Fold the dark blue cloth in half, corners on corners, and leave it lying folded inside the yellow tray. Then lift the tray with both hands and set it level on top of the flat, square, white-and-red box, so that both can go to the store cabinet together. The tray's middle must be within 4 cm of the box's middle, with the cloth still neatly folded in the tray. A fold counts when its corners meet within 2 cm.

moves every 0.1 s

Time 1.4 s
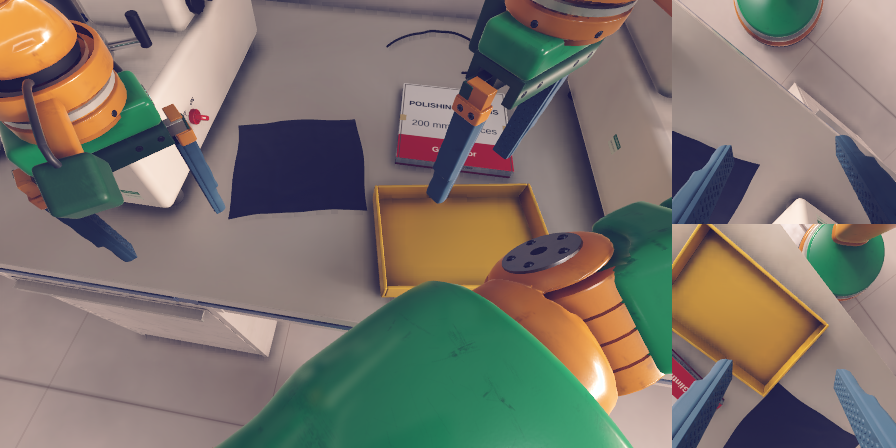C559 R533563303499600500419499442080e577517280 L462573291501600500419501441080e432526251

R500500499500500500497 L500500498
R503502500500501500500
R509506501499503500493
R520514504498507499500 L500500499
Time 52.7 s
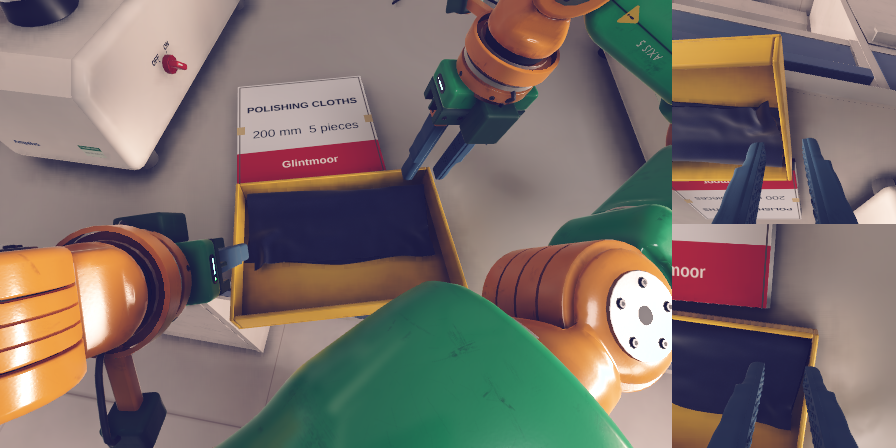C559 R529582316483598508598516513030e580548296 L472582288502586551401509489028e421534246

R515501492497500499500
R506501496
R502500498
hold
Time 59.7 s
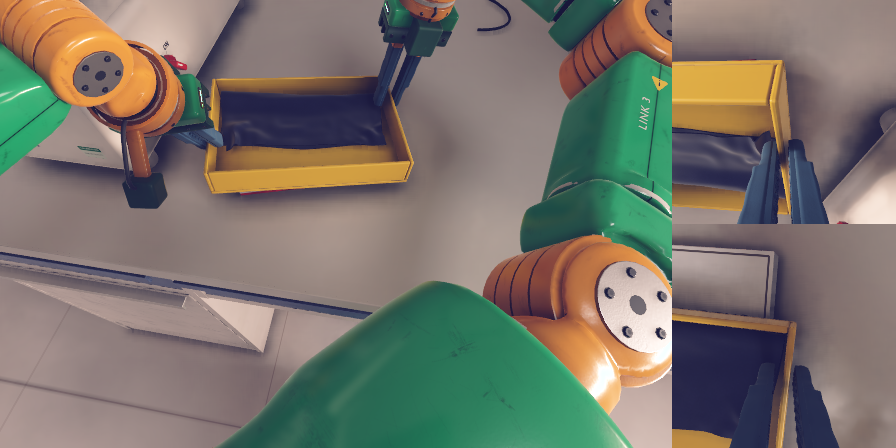C560 R520588356483598505598516513014e559542313 L461583329501586551401508487007e433540257

R500499498500500500494
R500499498
R499499498501500500497
hold
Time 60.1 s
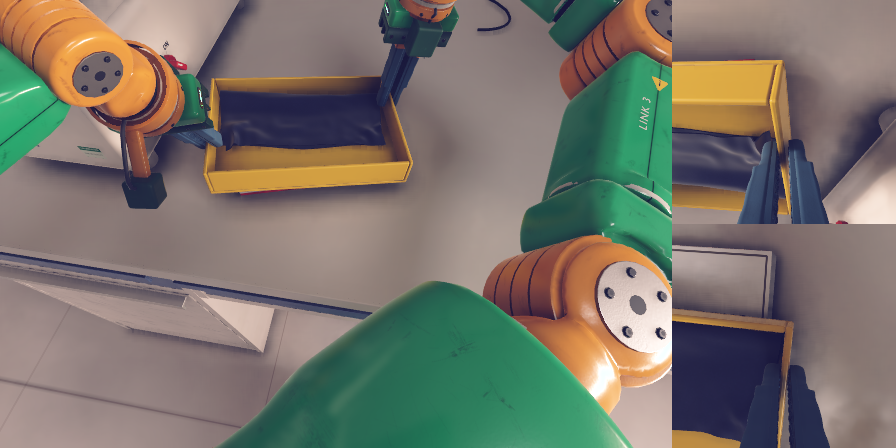C560 R520588356484599505598516513006e560542313 L461583329500586551401508487007e433540256

hold
hold
hold
R499496498500499501500
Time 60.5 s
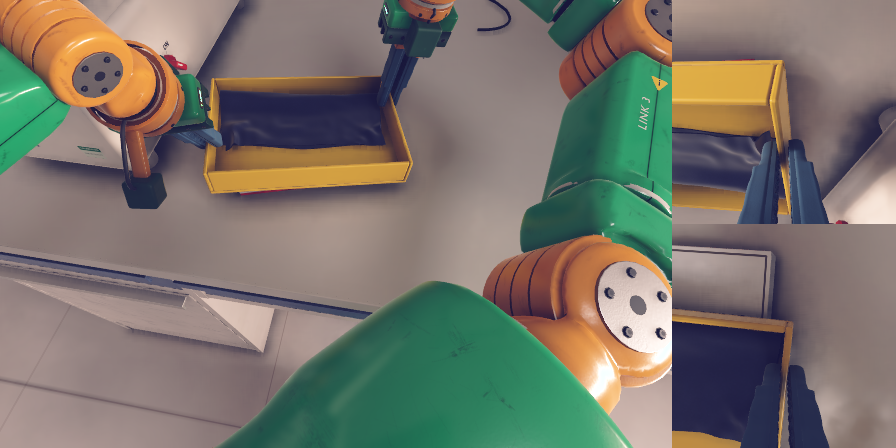C560 R520588356484599505598515513006e559541313 L461582329500586551401508487007e433540256

R499493498500499499500
R500489498500500498500 L500501499
R500487500501500497500 L500501500
R499489507501500497500 L499501506
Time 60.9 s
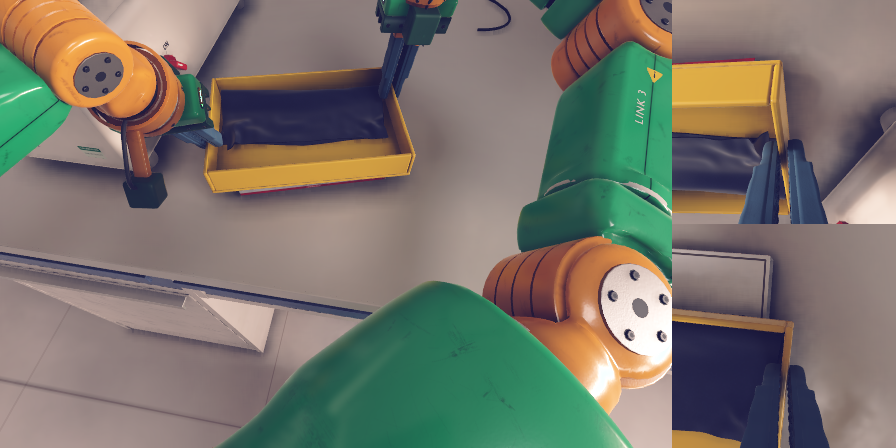C560 R521585356489599506599510513006e557540313 L461583330501586551401509487006e433540257

R498493514 L498501514
R497497521 L498501521
R497498524 L498501523500500499504
R497500521501499501500 L498502519
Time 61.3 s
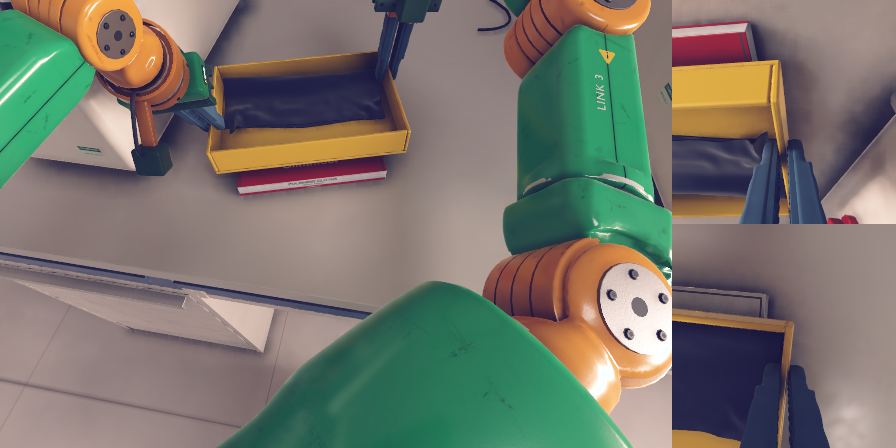C560 R520584365491600505599508513006e546537316 L460583339501587550401509487005e441540260

R497502515 L498504513
R498505507 L498506506
R499507501 L500508500
R500507498 L500507497
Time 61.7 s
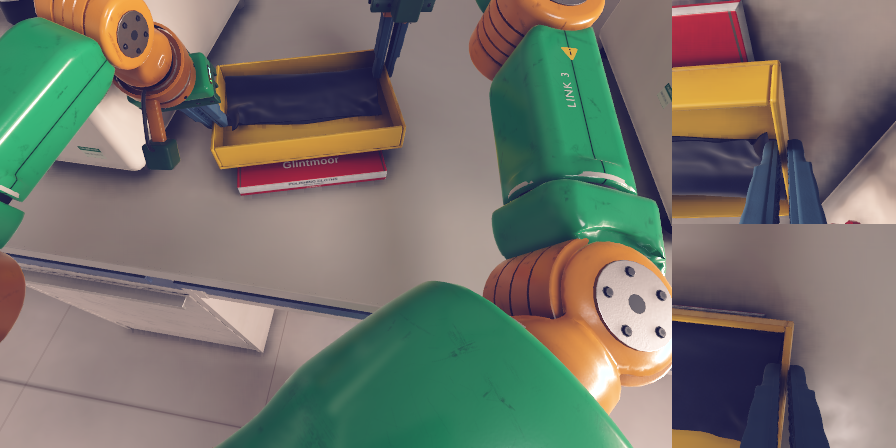C560 R519586369492600506599507514006e539538317 L460586342501586551401509487005e446542262

R500504498 L500504497
R500502497 L500502497
hold
hold
